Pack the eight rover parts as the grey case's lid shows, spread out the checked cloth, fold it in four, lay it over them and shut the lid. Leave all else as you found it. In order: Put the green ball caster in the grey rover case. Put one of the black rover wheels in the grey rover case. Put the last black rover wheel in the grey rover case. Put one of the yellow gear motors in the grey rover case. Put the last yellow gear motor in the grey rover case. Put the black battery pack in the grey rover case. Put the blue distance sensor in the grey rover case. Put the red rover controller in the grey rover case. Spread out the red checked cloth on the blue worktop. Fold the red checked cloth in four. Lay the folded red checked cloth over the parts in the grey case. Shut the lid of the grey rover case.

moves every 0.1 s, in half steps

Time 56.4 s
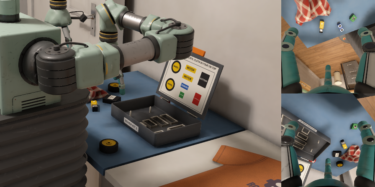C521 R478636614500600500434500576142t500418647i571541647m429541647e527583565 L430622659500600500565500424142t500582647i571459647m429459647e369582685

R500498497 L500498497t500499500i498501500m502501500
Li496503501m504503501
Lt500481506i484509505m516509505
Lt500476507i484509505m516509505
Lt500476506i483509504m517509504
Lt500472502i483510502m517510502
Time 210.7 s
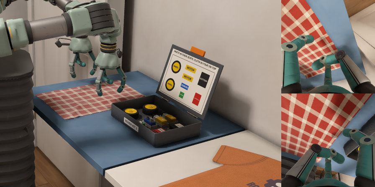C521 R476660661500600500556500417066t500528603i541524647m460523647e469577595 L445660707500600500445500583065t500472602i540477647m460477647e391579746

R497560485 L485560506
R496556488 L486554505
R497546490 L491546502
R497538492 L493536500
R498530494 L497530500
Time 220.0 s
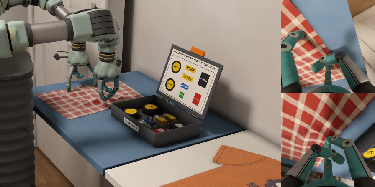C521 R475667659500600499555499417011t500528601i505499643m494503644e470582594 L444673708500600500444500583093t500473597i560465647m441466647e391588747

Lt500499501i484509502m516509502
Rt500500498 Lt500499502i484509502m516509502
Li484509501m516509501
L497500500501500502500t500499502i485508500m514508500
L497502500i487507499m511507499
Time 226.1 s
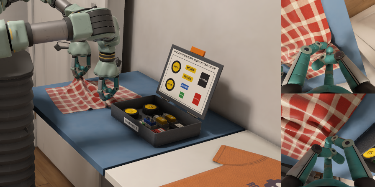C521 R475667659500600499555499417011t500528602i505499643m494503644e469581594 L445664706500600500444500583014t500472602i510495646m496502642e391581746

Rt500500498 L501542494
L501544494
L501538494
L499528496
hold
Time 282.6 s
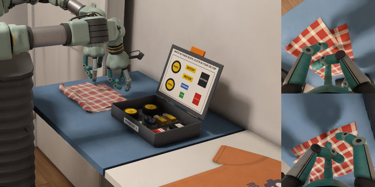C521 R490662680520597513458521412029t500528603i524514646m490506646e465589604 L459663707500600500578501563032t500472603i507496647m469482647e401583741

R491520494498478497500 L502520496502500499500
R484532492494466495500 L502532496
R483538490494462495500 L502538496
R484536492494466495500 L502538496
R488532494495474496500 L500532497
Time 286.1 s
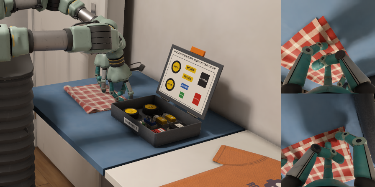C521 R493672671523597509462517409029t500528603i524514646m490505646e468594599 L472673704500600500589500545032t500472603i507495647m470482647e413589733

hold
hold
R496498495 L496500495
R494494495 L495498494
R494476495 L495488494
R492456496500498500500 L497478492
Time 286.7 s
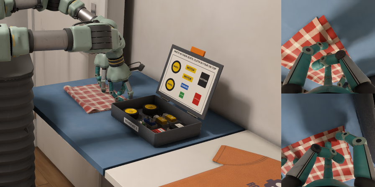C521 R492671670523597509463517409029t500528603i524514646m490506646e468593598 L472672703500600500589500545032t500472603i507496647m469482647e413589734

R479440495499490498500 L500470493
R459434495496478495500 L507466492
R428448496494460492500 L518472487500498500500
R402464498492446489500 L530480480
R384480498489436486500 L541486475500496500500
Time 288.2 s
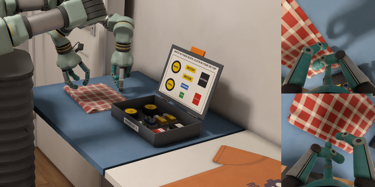C521 R446660671528594519552502415029t500528603i524514646m490506646e462572606 L489667694500600500587500549032t500472603i507496647m469482647e426588719

hold
hold
hold
Li507496500m503502500
hold
Li507496500
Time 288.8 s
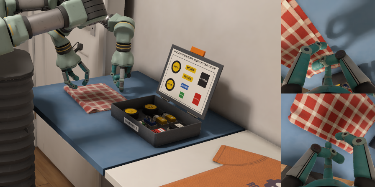C521 R446660671528594519553502415029t500528603i524514646m490506646e462572606 L489667693500600500587500549034t500472602i511494647m471483647e427588719

Li507496499
Li507496499
Li508495500
Li510494501
Li509495501
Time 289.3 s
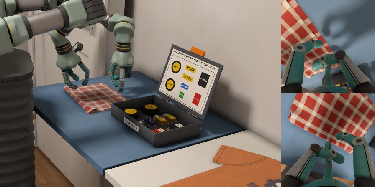C521 R446660671528594519553502415029t500528603i524514646m490506646e462572606 L489667693500600500587500549041t500471602i522487646m472484647e427588719

hold
hold
hold
hold
L499510498500498500500
L499522498499496498500
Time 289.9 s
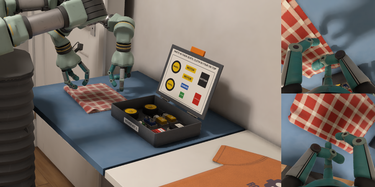C521 R446660671528594519553502415029t500528603i524514646m490506646e462572606 L489667694500600500587500550046t500472602i528484647m472484647e427588719

L499530498
L499528498500496500500
L499522498
L498516497
L498510497
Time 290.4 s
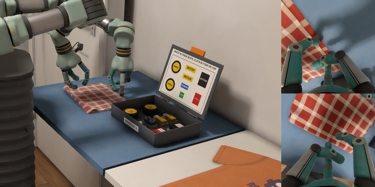C521 R446660671528594519553502415029t500528603i524514646m490506646e462572606 L490672694500600500586500552046t500472603i528484647m472484647e427591719

hold
hold
hold
hold
R499498498
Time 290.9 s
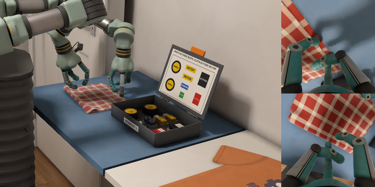C521 R446660671528594519553502415029t500528603i524514646m490506646e462572606 L490673694500600500586500552046t500472603i528484647m472484647e427592718

hold
hold
hold
hold
hold
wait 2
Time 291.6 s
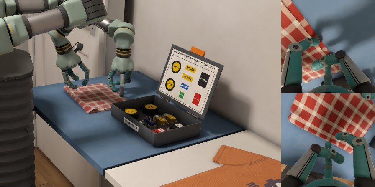C521 R446660671528594519553502415029t500528603i524514646m490506646e462572606 L490673694500600500586500552046t500472603i528484647m472484647e427592718

Li492504500m508505500
Li492504501m508504501
Li492504501m508505501
Li491505499m510505499
Li489506499
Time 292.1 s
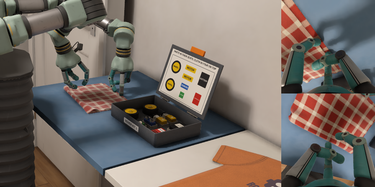C521 R446660671528594519553502415029t500528603i524514646m490506646e462572606 L489672694500600500586500552036t500471602i524486648m481489647e427592718

hold
Li491505498
Lm501501500
hold
hold
hold
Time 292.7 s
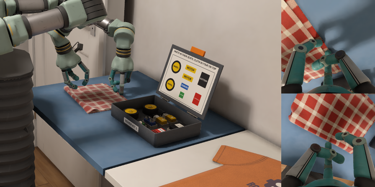C521 R446660671528594519553502415029t500528603i524514646m490506646e462572606 L489673694499600500586500552031t500472602i521488648m485491647e427592718

hold
hold
hold
R521498505506500505500 L500488497
R548498512514502509500 L499476498498500497500
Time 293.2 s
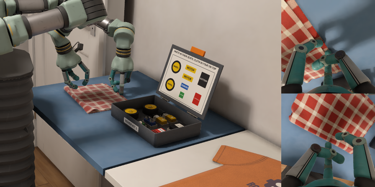C521 R447660672527594520553503415029t500528603i524514646m490506646e462573606 L489672694500600500586500552028t500472603i518490647m485491647e427592718

R584500520526504518500 L494470502491500492500
R611502525533504525500 L488470507481500484500
R629502529539504529500 L479478513469500478500
R641504533543504531500 L474486519460500472500
R649504534545506531500 L471492524453498470500
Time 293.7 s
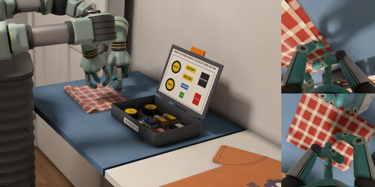C521 R468661678512591540548529417029t500528603i524514646m490506646e471584590 L487669695510598485586499552026t500472603i515491646m485491647e419592728

R652506534548506532500 L469496525451498467500
R647510531547508530500 L471498524452498468500
R633516526542506526500 L474500522456498470500
R595532517531506519500 L477500519463500473500
R556542508 L481500514471500477500
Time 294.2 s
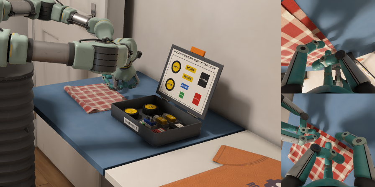C521 R492664684499579561537557427029t500528603i524514646m490506646e474603580 L483669699528586458585498553026t500471602i515491646m485491647e401602741

R522538503 L487498509481500484500
hold
hold
hold
hold
hold
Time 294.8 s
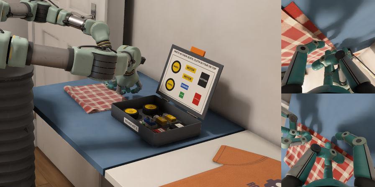C521 R494668684499577564536560428029t500528603i524514646m490506646e473608581 L482669700532582452585497553026t500472602i515491646m485491647e396606744

hold
hold
hold
R496496498
hold
hold
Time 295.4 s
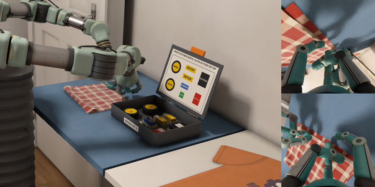C521 R494668685499577564536560428029t500528603i524514646m490506646e473608581 L482669700532582453585497553026t500472602i515491646m485491647e396606744

hold
hold
hold
hold
Li493504500m508505499
hold
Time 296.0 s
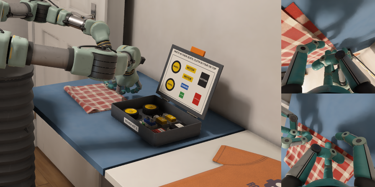C521 R494668685499577564536560428029t500528603i524514646m490506646e473608581 L482669700532582453585497553025t500472603i514492647m486492647e396606744

Li492505499m508505499
Li494504499m505503499
hold
hold
Lt500500498
Lt500501497i498500499
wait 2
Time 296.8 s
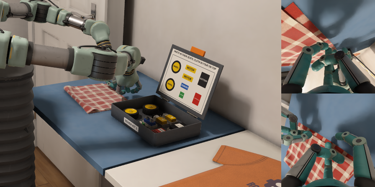C521 R494668685499577564536560428029t500528603i524514646m490506646e473608581 L482669700532582452585497553012t500473600i507497646m493497646e396606744

hold
Lt500500501
hold
Lt500499502
R498496497500498500500 Lt500499502
R498500497496494498500 L499502496
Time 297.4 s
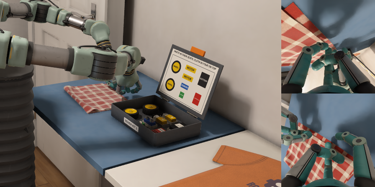C521 R494668685499577563536560428029t500528603i524514646m490506646e473608581 L482669700532582453585497553013t500472602i507497646m493497646e396606744

R498506497492488499500 L501506494498500501500t500500498
R498512497488484497500 L501512494t500501497
R498516497488484497500 L502516496t500501498
R498516497 L501516494
R498514497496492498500 L501514494
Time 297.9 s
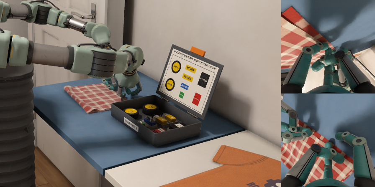C521 R494671684495581558543554428029t500528603i524514646m490506646e472608585 L483672700532582452585498553012t500472600i507497646m493497646e396607743

R498510497 L499508496t500500501
hold
Lt500499502
Lt500499502
hold
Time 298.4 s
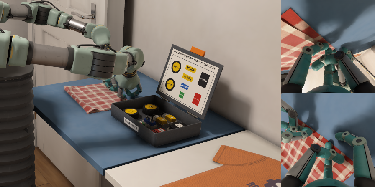C521 R493672684494581558544554428029t500528603i524514646m491506646e472609586 L483672699532582452585498553013t500472602i506497646m493497646e397608743

L499498498501500502500t500500498
Lt500501497
Lt500501498
hold
L498498497
L499498496
R497498500 L501498494t500500501
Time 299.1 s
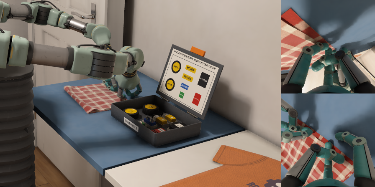C521 R493672684494581558544554428029t500528603i524514646m491506646e472609586 L483673699531582452585499553012t500472600i506497646m493497646e397608743

R495498504 L501498492t500499502
R494498505 L504498489t500499502
R490498507 L505498486
R490498507 L507498485t500501498
R492496509 L505498486
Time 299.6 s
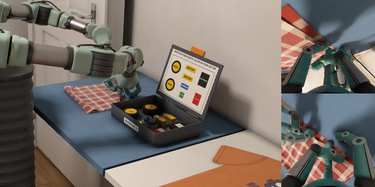C521 R493672685494581558544554428029t500528603i524514646m491506646e471609587 L484673698531582452585499553013t500472601i506497646m493497646e398608742

R493496508 L505498486
hold
hold
hold
R496498498 Lt500499501
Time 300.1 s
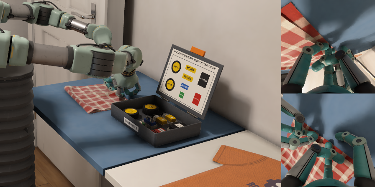C521 R492672687494581558544554428029t500528603i524514646m491506646e471609588 L484673697531582452585499553012t500472600i506497646m493497646e399608742

Lt500499502
Lt500499502
hold
R497498500 Lt500501498
R494498502 L501498494
R492496506
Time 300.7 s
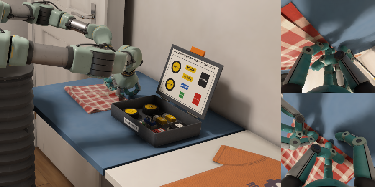C521 R492672687494581558544554428029t500528603i524514646m491506646e471609588 L484673697531582452585499553012t500472600i506497646m493497646e399608742

R490496507 L502498493
R490496510 L502498493
R492498509 L504498492t500500501
R492498509 Lt500499501
R492498506 L501498492t500499502
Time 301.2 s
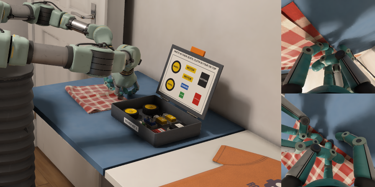C521 R491672689494581558544554428029t500528603i524514646m491506646e470609590 L485673696531582452585499553012t500472600i506497646m493497646e400608741

Lt500499502
hold
Lt500501498
hold
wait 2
R498490494 L496490501
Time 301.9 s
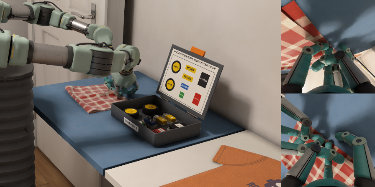C521 R490672690494581558544554428029t500528603i524514646m491506646e470609590 L485673696531582452585499553012t500473600i506497646m493497646e400608741

R500482490 L494480505t500499501
R503472480 L489468513
R504466472 L486458518t500499501
R498462464498502497500 L483454517505500504500t500500502
R485462459494502492500 L482456513510500507500e505460504
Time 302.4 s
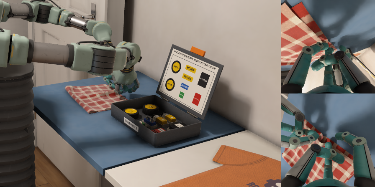C521 R491668687494581558544554428029t500528603i524514646m491506646e472606587 L484668698531582452585499553013t500472601i507497646m493497646e398606743

R467462455487502485500 L488464504518500511500t500501498
R447466452482502479500 L494474495523500515500
R427470455474502472500 L498484487527500517500
R408478456471502467500 L500488483530500520500
R398482459467504462500 L500490483530500520500
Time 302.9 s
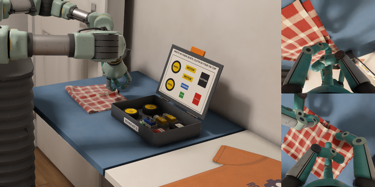C521 R482663679507588548549538422029t500528603i524514646m491506646e474592582 L482664698523590464585499553012t500473599i507497646m493497646e402597741

R393486459466504461500 L501490484530500520500t500500501
R396488463467504462500 L501490484530500520500
R399490465471504464500 L500490483530500520500t500499502
R403494470476504471500 L501492482531500519500t500499502
R408498476482504479500 L501492482531500519500
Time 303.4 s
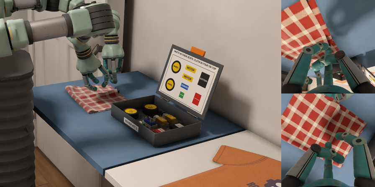C521 R463661672529591529553510416029t500528603i524514646m491506646e468576595 L482663696511598482585500553013t500472601i507497646m493497646e412590734

R415502483488502487500 L502492479531500519500t500500498
R423506490 L502494476529500519500
R432508495496500495500 L505504469521500515500t500501498
R440508497 L506512464514500509500
R459504498 L506512471
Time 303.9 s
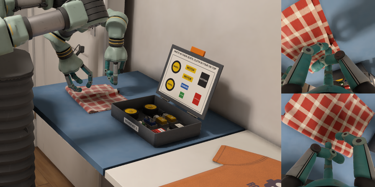C521 R449662670535591524553502415029t500528603i524514646m491506646e462574606 L483663692501600498585500553012t500472599i507497646m493497646e422585724

Lt500500501
L500502490
Lt500499502
Lt500499502
hold
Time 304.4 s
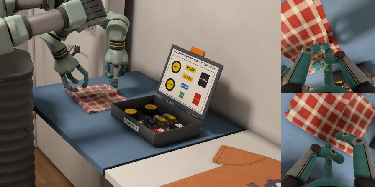C521 R446663670535591523553501415029t500528603i524514646m491506646e461574608 L483664690500600500585500553013t500472601i507497646m493497646e424586722

Lt500500498
hold
R499498498 Lt500501498
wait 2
Lt500500501i507496500m494495500
Lt500500502
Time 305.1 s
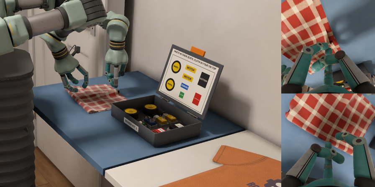C521 R446663670535591523553502415029t500528603i524514646m491506646e461574608 L483664690500600500585500553013t500472599i507496646m492497646e424586722

Li507496500m494495500
Lt500499502i507495500m493496500
Li508495500m492495500
Lt500500499i509495501m491495501
Lt500501498i507496501m493496501
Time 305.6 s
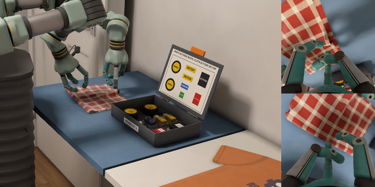C521 R446663670535591523553502415029t500528603i524514646m491506646e461574608 L483664690500600500585500553032t500472602i519489646m481489646e424586722

Lt500501498
hold
hold
hold
Lt500500501
Lt500499502
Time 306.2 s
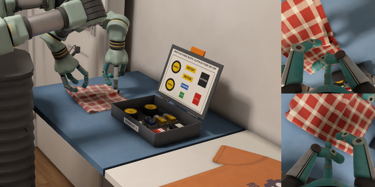C521 R446663670535591523553502415029t500528603i524514646m491506646e461574608 L483664690500600500585500553038t500472602i523487647m478487647e424586722

Lt500499502
L499500498
L499512498500498500500t500500501
L499526498500494500500
L498534497
L498536497500494500500
L498530497
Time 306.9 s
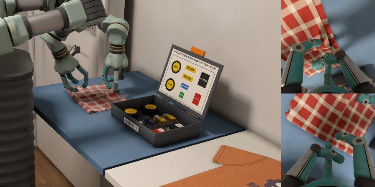C521 R446663670535591523553502415029t500528603i524514646m491506646e461574608 L483669690500600500584500555038t500472603i523487647m478487647e424589722

L498524497
L499516498
hold
hold
L498498497
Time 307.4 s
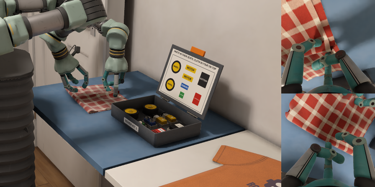C521 R446663670535591523553502415029t500528603i524514646m491506646e461574608 L483673690500600500583500556038t500472603i523487647m478487647e424591722

hold
hold
Li492505500m508505500
Li491505500m509505500
Li491505499m509505499
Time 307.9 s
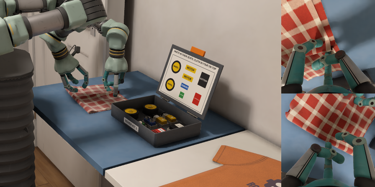C521 R446663670535591523553502415029t500528603i524514646m491506646e461574608 L483673690500600500583500556031t500472603i519489647m482490647e424591722

Li489506497m511506497
Li489506496m511507496
Li489506496m511506496
Li490506496m509505496
hold
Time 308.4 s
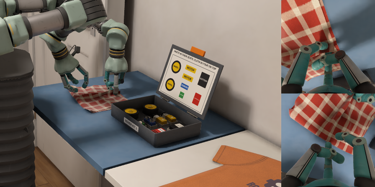C521 R446663670535591523553502415029t500528603i524514646m491506646e461574608 L483673690500600500583500556015t500472603i509497645m492497645e424591722

hold
hold
Lt500500498
Lt500501497
hold
hold
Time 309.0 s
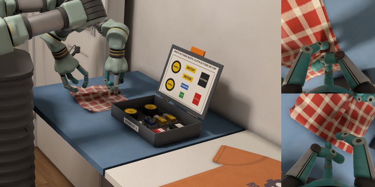C521 R446663670535591523553502415029t500528603i524514646m491506646e461574608 L483673690500600500583500556014t500472600i508498645m492498645e424591722

hold
Lt500500501
Lt500499501
Lt500499502
Lt500499502
hold
Lt500500498
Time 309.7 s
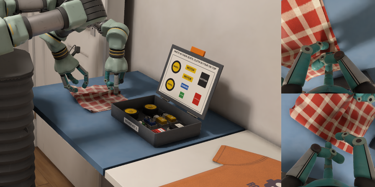C521 R446663670535591523553502415029t500528603i524514646m491506646e461574608 L483673690500600500583500556014t500472601i508498645m492498645e424591722

hold
Lt500501498
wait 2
Lt500500501
hold
Lt500499502
hold
